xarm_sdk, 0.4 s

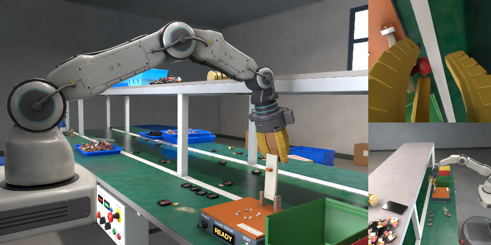R 685 -131 203, 33 -7 -94, 94 2 33, 38. Camera -35 -685 377, 56 82 -8, 83 -56 1
arm.set_servo_cartesian([685.4, -131.0, 203.3, 160.9, 4.1, 89.8])
arm.set_gripper_position(320)

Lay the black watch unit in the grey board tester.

arm.set_servo_cartesian([686.0, -130.1, 219.7, 160.7, 4.3, 89.9])
arm.set_gripper_position(310)
